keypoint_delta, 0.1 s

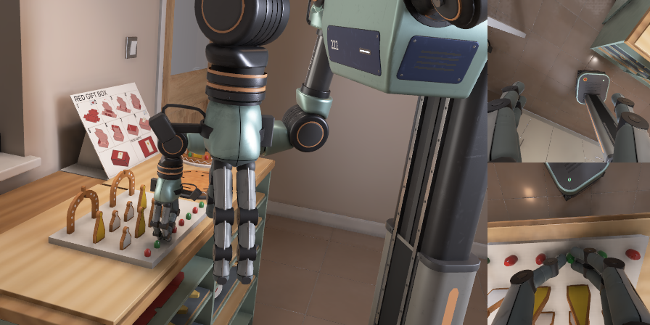R -137 530 1101, 0 100 0, -30 0 -96, 5, tips 0 -12 144, 12 11 146, -12 10 146. L 0 230 489, 0 100 0, -19 0 98, 126, tips 0 75 145, 12 -74 147, -12 -74 147. Base. Camera 573, 3 29 96, 100 -10 0

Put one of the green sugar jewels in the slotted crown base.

R500499500499500495502499505t500506498i500495499m500496499 L500500500 B500500500
